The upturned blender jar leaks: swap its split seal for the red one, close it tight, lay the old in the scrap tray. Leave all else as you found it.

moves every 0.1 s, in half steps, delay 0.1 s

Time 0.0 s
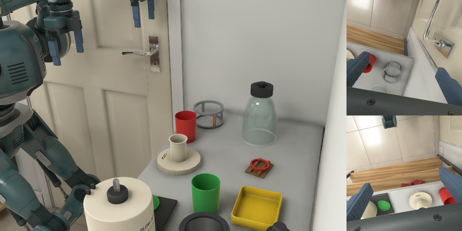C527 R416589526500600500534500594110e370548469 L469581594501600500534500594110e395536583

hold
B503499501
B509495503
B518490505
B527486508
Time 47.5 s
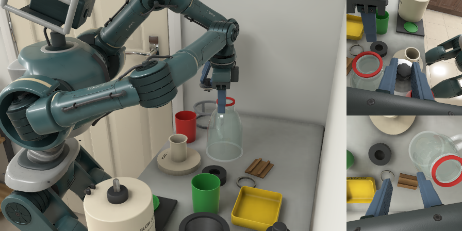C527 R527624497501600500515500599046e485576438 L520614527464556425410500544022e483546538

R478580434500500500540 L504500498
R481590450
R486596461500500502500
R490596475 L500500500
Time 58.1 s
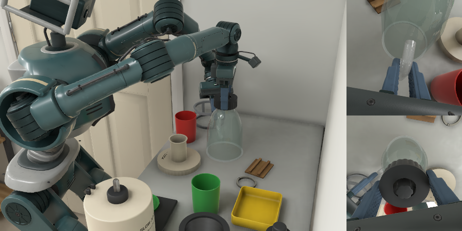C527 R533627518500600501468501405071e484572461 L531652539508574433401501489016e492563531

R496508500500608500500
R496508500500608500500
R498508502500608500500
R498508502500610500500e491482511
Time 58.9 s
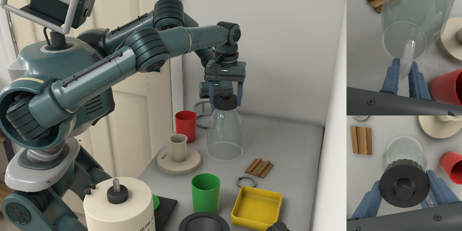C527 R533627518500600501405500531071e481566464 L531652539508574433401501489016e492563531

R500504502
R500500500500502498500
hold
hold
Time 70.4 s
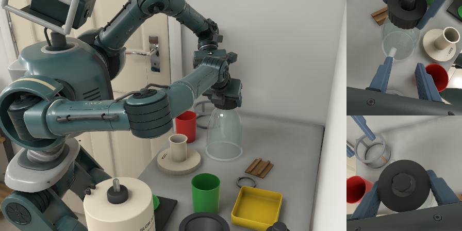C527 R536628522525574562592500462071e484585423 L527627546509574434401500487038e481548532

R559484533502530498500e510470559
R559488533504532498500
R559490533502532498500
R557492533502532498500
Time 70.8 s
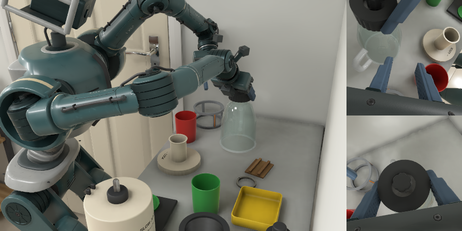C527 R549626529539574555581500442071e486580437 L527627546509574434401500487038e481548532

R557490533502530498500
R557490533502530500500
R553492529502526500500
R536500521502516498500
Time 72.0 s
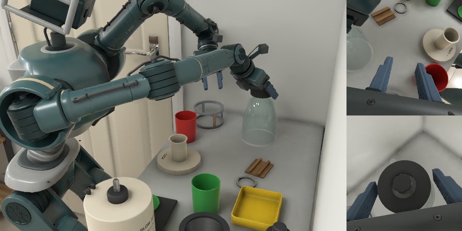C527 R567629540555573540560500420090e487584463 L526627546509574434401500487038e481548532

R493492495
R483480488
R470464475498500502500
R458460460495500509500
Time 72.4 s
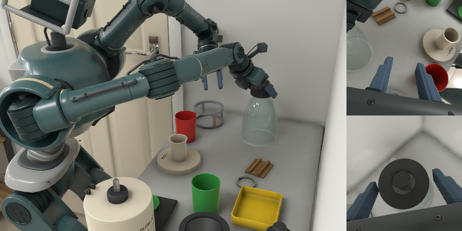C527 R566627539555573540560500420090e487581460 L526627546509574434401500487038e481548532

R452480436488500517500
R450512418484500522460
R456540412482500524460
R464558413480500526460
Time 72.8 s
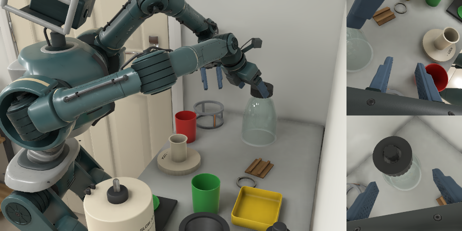C527 R555623526547582534560500420088e485573447 L526627546509574433401500487038e481548532

R468568417480500526460
R472572418482500526460
R474574420482500526460
R477576422480500526462
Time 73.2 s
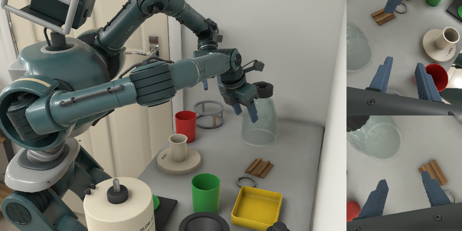C527 R548637507530593522560500420052e485577437 L526627546509574434401500487038e481548532

R479576426480500526500
R481576427482500524500e505528491
R482572431484500522500
R484560441486500519500
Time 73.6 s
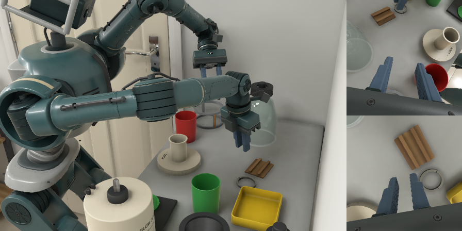C527 R543654490511599509560500420016e486583433 L526627546509574434401500487038e481548532

R488544459489500515500
R494528474493500509500
hold
R500502498498500500500
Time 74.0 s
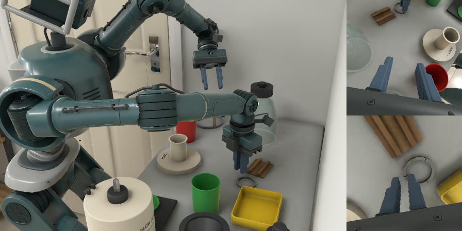C527 R541664480500600501560501420014e487589432 L526627546509574434401500487038e481548532

hold
hold
R502508500
R502516500
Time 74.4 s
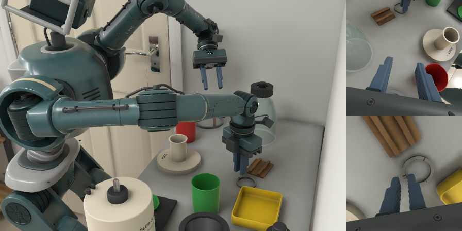C527 R540664480500600500560500420014e487589432 L526627546509574434401500487038e481548532

R500522500
R500522500
R500520500
R500514500
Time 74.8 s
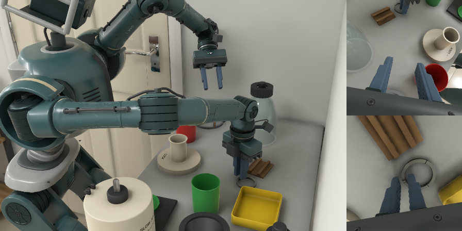C527 R541669480500600500560500420014e487591433 L526627546509574434401500487038e481548532

R500508500
hold
hold
R500500500500500500486
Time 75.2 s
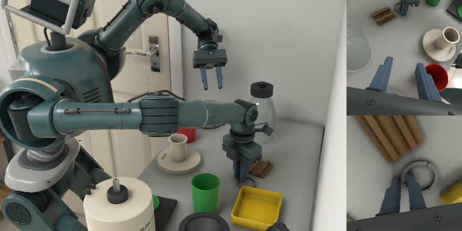C527 R541671480500600500560500420014e488592433 L526627546509574434401500487038e481548532

hold
hold
hold
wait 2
R500490500
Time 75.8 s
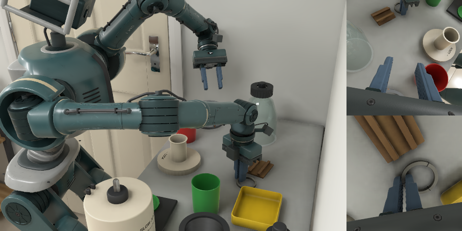C527 R541671480500600500560500420007e488592433 L526627546509574434401500487038e481548532

R500478498
R502462496500504500500
R501450492500506500500
R503436472500510500500
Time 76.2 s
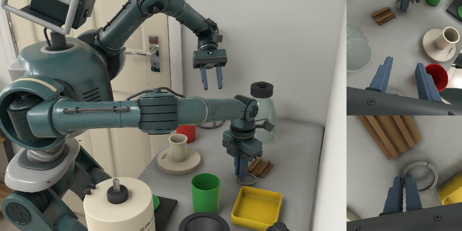C527 R541666480500600500559500419007e487590432 L526627546509574434401500487038e481548532

R505434447500514500500
R507456423500514500500
R507484407500514500500
R510506409500514500500
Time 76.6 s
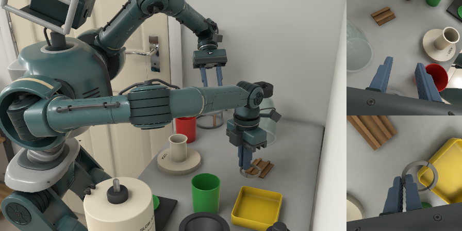C527 R542653469500600500551500414007e483583424 L526626546509574434401500487038e481548532

R509516421500512500500
R505518443498508500500e490504477
R503514466498504500500e495500490
R501506486
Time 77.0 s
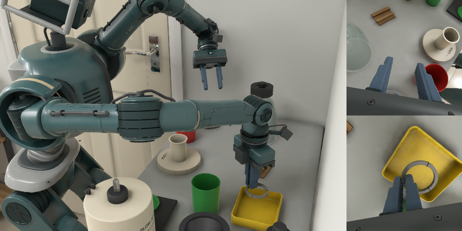C527 R543656452500600500543500410007e480584415 L526626546509574434401500487038e481548532

R502502496
hold
R500500500
hold
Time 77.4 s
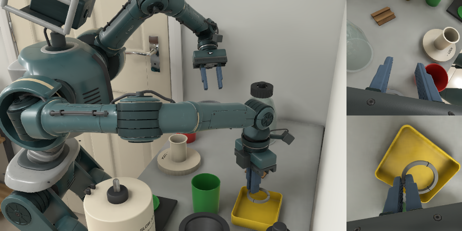C527 R544657450500600500543500410007e480584415 L526627546509574434401500487038e481548532

R500508500
R500520500
R500538500
R498548502
R498544502
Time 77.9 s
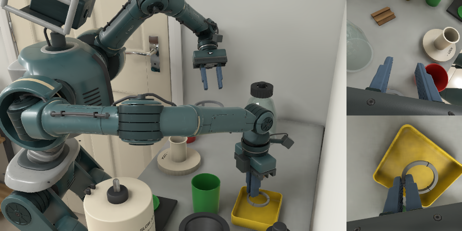C527 R544661450500600500543500410007e480587415 L526627546509574434401500487038e481548532

R500532500502500500500
R500520500
R500514500500500500510
R500508500500500500508
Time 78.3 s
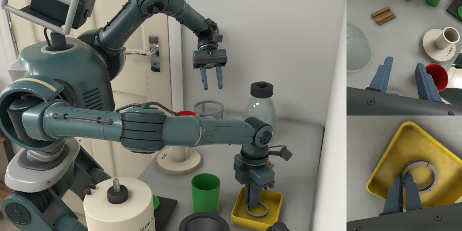C527 R543669450500600500543500410007e481591415 L526627546509574434401500487038e481548532

hold
hold
hold
hold
R500490500
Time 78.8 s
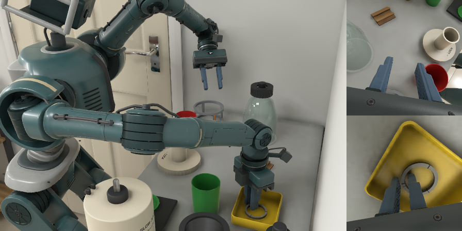C527 R543670450500600500543500410015e481591415 L526627546509574434401500487038e481548532

R500476500500500500540
R500456500500500500540
R498438500500500500540
R494422499
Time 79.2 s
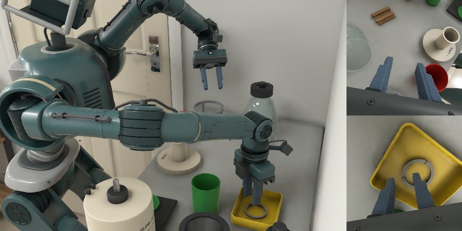C527 R543663450500600501543500410034e480589415 L526627546509574434401500487038e481548532

R486414499
R478422500
R472438501
R474462500
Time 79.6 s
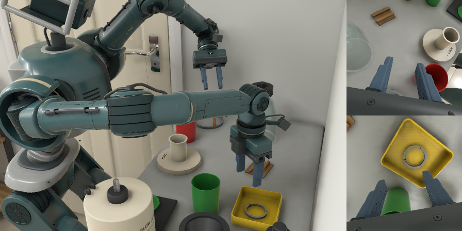C527 R540645450501600501543500410060e477580412 L526627546509574434401500487038e481548532

R480480500e489478493
R490492501e496486500
Re500496502
hold
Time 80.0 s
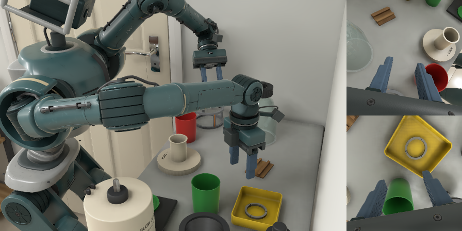C527 R536641450500600501543500410060e474575410 L526627546509574434401500487038e481548532

hold
hold
hold
hold
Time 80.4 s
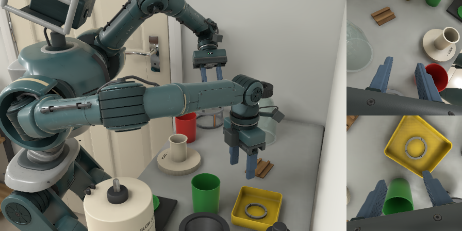C527 R536641450500600500543500410060e474575410 L526627546509574434401500487038e481548532

hold
hold
hold
hold
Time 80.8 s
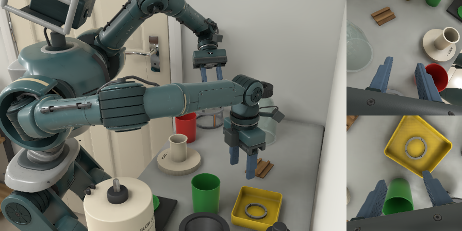C527 R536641450500600500543500410060e474575410 L526627546509574434401500487038e481548532

done
